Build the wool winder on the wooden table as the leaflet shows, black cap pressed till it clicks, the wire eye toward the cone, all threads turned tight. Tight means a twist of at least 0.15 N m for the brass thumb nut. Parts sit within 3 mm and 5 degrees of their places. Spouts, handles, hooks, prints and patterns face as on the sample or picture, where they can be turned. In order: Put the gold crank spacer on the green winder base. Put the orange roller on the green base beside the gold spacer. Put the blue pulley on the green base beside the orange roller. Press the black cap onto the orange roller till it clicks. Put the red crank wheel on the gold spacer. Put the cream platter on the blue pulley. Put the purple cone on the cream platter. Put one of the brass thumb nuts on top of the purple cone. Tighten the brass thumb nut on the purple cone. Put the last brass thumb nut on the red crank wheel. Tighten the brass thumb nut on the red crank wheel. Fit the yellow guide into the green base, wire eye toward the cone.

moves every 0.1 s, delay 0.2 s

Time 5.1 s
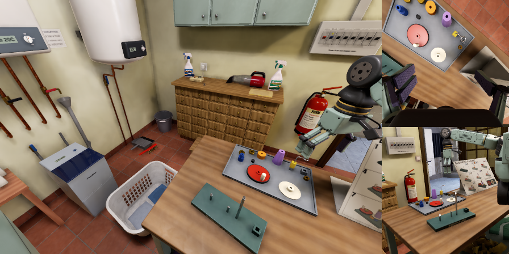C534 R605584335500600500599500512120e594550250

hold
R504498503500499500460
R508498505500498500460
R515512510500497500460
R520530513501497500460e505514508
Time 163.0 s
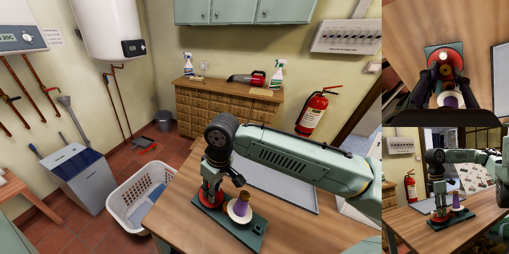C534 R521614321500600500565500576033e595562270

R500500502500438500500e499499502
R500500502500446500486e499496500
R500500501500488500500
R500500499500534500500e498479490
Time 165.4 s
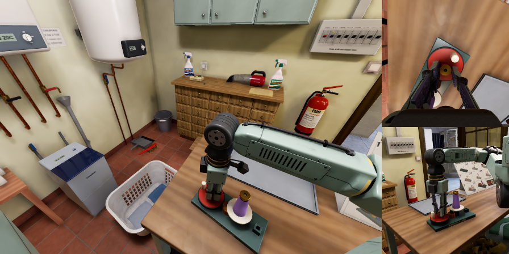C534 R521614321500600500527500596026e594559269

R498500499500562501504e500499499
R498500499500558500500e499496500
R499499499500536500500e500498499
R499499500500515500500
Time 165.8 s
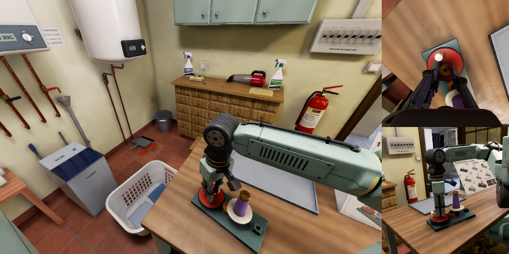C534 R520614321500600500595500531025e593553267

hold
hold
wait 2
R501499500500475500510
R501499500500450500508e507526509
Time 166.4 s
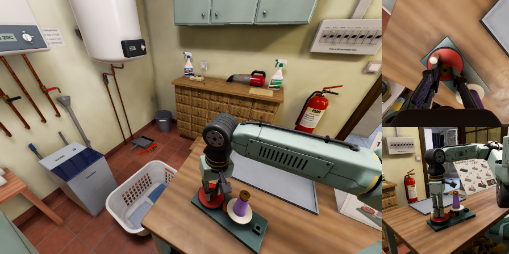C534 R520614320500600500598500518025e593553267

R501499501500440500500
R502500501500438500500e505531511
R501501502500439500500e503526510
R501500502500438500500e501511505
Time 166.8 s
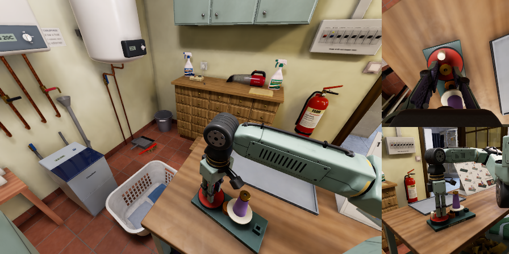C534 R521614321500600500573500569033e595562270

R500500502500438500500e499500502
R500500501500445499486e499495500
R500500500500487500500e498488496
R500500499500533500500
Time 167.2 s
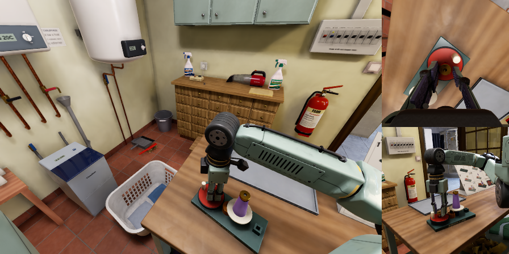C534 R521614321500600500493500600033e596568272

R500500498500557500500e496471487
R500500498500561500500
R499500498500563500500
R499500498500561500493e497486494
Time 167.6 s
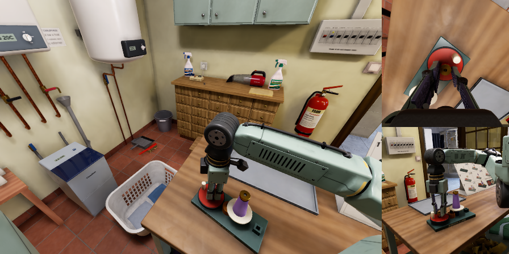C534 R521614321500600500527500596025e594557268

R499500498500562500504e499498499
R499500499500553500510e500500500
R500500499500513500508
R501500500500467500500
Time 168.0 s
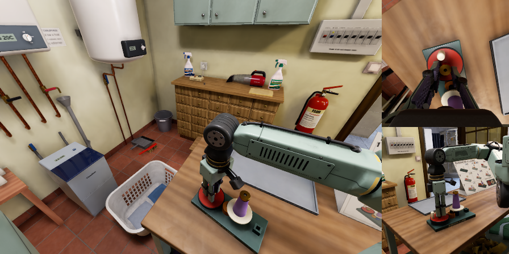C534 R520614321500600500587500550025e593553267

R501500501500443500500e507530511
R501500502500439500500
R501500502500438500500e503528512
R501500502500438500500e500511506
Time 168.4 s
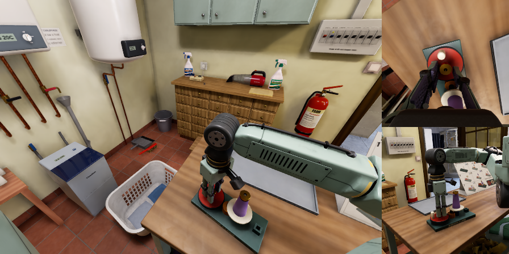C534 R521614320500600500573500568033e595561269

R500500502500438499500e499503505
R499500502500446499486e499494501
R500501501500488500500e498484494
R501500499500532500500
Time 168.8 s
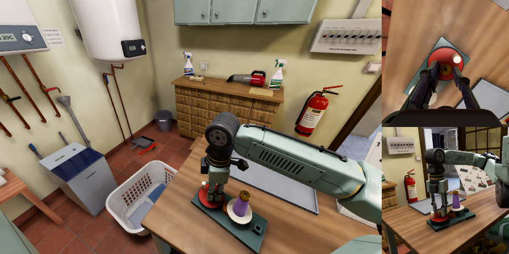C534 R521614321500600500492500600033e596568273

R500499498500557500500e496471486
R500499498500561500500
R499499498500561500492e496481491
R499499498500562500500e497487494
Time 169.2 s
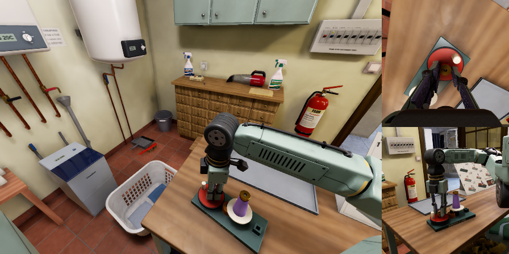C534 R521614321500600500527500596026e594556268

R498499498500563500500e499495498
R498499499500554500510e501501501
R500499500500511500507
R501500500500467500500
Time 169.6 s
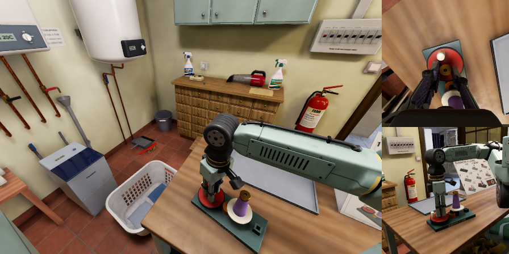C534 R520614320500600500587500549026e593553266

R501501501500444500500
R501500502500438500500e505532513
R501500502500438500500e502525511
R501500502500439500500e500509505
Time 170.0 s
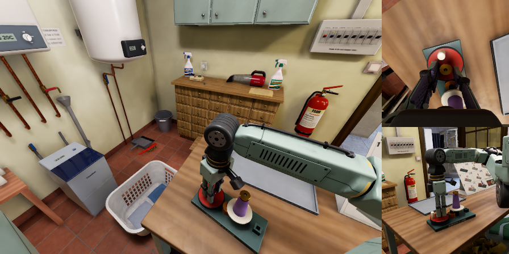C534 R521614321500600500573500568033e595562270

R500500502500439499500e500499502
R500500501500446499486e499494500
R500500500500488500500
R500500499500533500500e499478489
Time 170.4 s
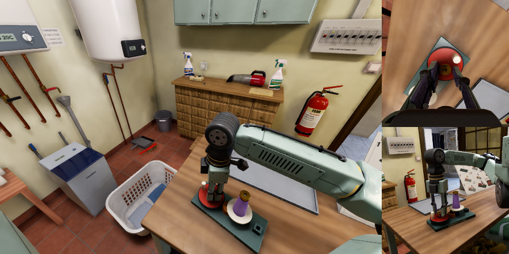C534 R521614321500600500482500598033e595567273

R500500498500557500500
R500500498500562500500e495468485
R499500498500562500500e495475489
R499500498500561500491e497487494
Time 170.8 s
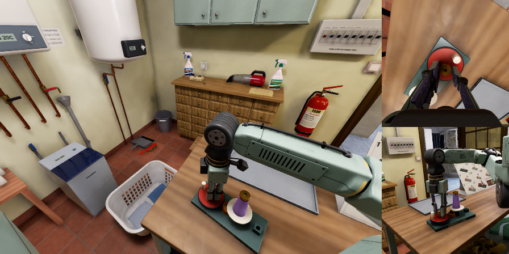C534 R521614321500600500516500599027e595561270

R498500498500562500500e500498499
R498500499500557500500e499496499
R499500499500536500500
R500500499500514500500
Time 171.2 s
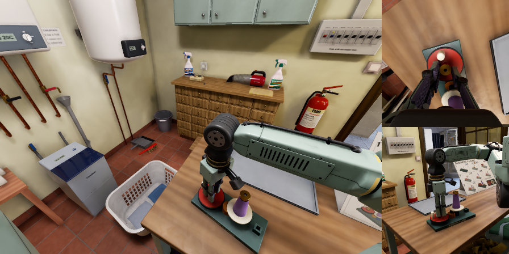C534 R520614320500600500587500549027e593554267

hold
hold
R500500500500475500510
R501500500500450500506e507527510
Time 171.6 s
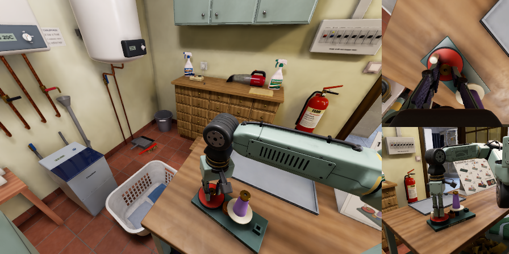C534 R520614320500600500598500518027e593552266

R502500501500439500500
R502500502500437500500e505532513
R501500502500437500500
R500500502500438499500e500511508
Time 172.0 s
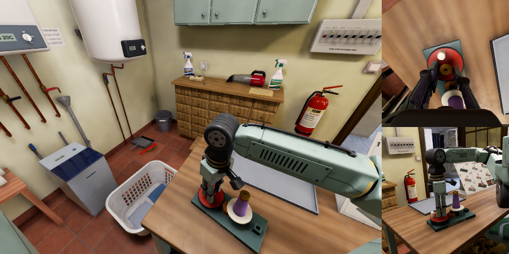C534 R521614321500600500565500576033e595565270

R500500502500438499500e499502504
R500500502500447499487e499492499
R500500501500488500500e499484493
R500500499500533500500
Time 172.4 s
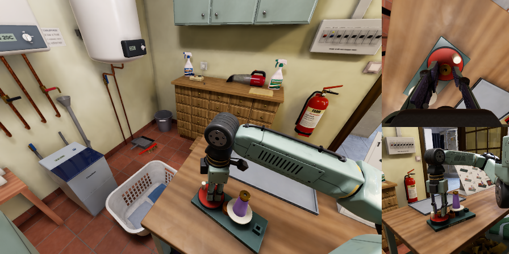C534 R521614321500600500492500600033e596568273

R500500498500557500500e496470486
R499500498500561500500
R499500498500562500500e496480491
R499500498500562500500e497488494
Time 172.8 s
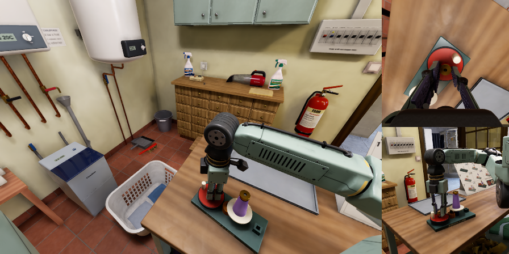C534 R521614321500600500516500599027e594559269

R498500499500561500500e499497500
R498500499500553500510e501503502
R499500500500513500506
R501500500500467500500
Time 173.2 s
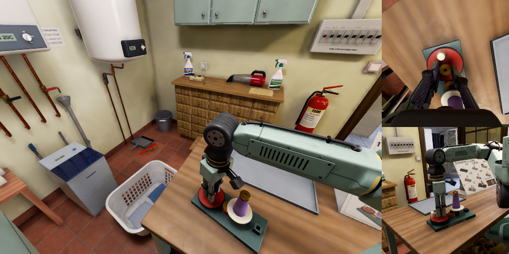C534 R521614320500600500587500550027e593553267

R502500501500443500500
R502500502500438500500e506533512
R501500502500438500500e503525510
R500500502500438500500e500508505
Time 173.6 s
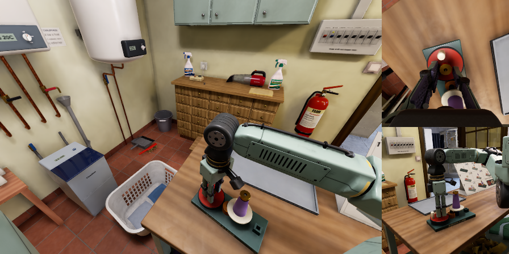C534 R521614320500600500573500568033e595562270

R499500502500438500500e499500503
R500500502500447500487e499495500
R500500500500488500500
R500500499500533500500e498477489
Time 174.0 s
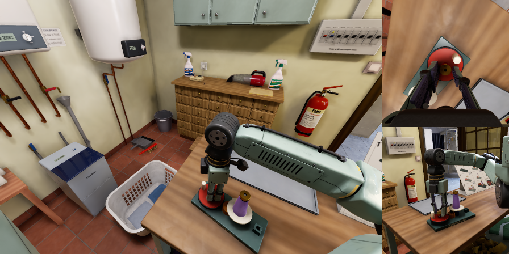C534 R521614321500600500492500600033e596568273

R500500498500557500500
R500500498500562500500e494469486
R500500497500561500492
R500500497500561500500e496485494
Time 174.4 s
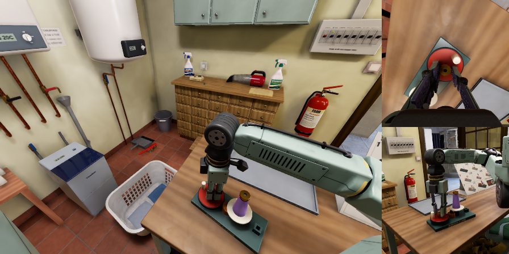C534 R521614321499600500516500599026e595560269

R499500497499563500504e500499500
R499500497499554500510e500501502
R500500498499512500507
R501499500500466500500
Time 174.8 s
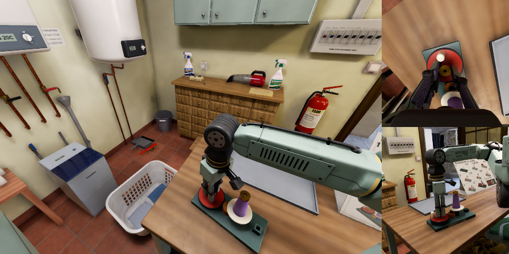C534 R520614321500600501592500540027e593554266

R501500501500443500500e506530511
R502500502500439499500
R501500502500439499500e503528513
R500500502500438500500e500512507
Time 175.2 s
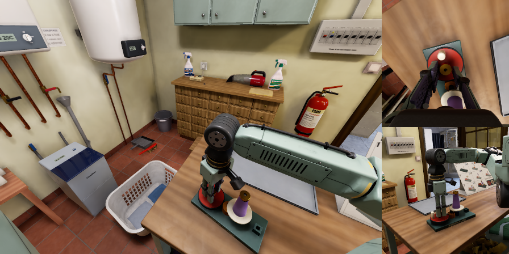C534 R521614321500600501573500569032e595562269

R500501502500439500500e500503502
R500500501500446499487e499493499
R500500500500487500500e497484495
R500500499500533500500
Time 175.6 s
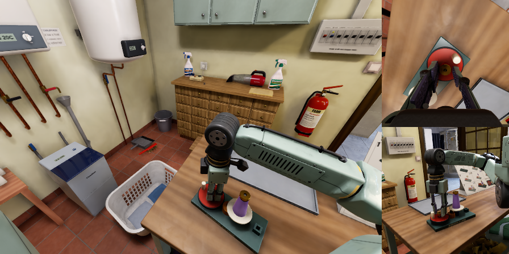C534 R521614321500600500493500600032e596568272

R500500498500557500500e496470486
R500500498500562500500
R499500498500562500493e496481492
R499500498500562500504e497488495
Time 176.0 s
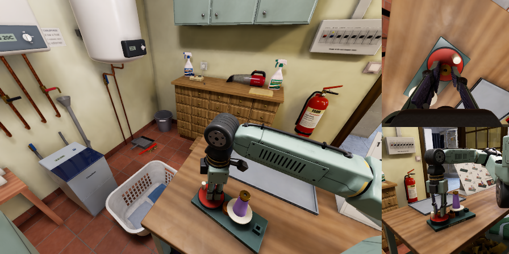C534 R521614321500600500515500599025e594559269

R499500498500561500500e499497499
R498500499500557500500e500500501
R499500499500537501500
hold
